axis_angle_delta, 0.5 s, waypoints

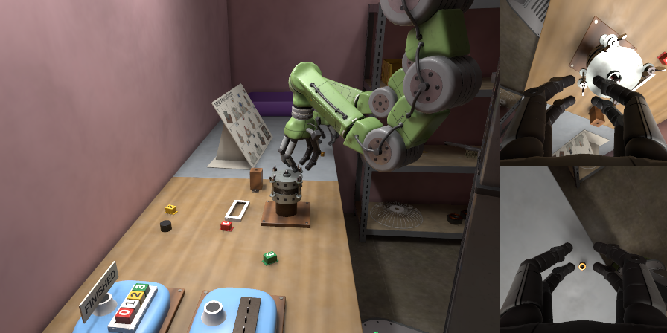R 477 -452 68, -5 -34 -94, -99 13 0, 30, tips 18 -23 146, 18 23 146, -18 23 146, -18 -23 146. L 386 49 150, 8 -6 -100, 62 78 1, 25, tips 19 20 146, 18 -21 147, -18 -21 146, -18 21 147. Base. Camera -29 1008 563, 48 -79 -37, -86 -51 -4

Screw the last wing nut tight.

right position: 0.0 0.1 0.0; gripper: 3.0; thumb: 0.0 0.1 0.0; index: 0.0 0.0 0.0; middle: 0.0 0.1 0.0; ring: 0.0 0.0 0.0
left position: 0.1 0.5 0.0; rotation: 0.00 0.00 1.00 68.9; gripper: 2.5; thumb: 0.0 0.0 0.0; index: 0.0 -0.1 0.0; middle: 0.0 0.0 0.0; ring: 0.0 0.0 0.0
base: 0.0 0.0 0.0
